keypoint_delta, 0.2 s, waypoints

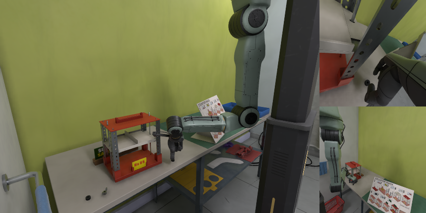R 66 495 847, 0 100 0, 20 0 98, 18, tips 22 29 129, 23 82 130, 8 52 89, -13 48 80. Base. Camera 528, -1 24 97, 100 2 0

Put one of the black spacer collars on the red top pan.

R500507499500500504498500496t500500500i500498499m499500500r500501499 B500500500
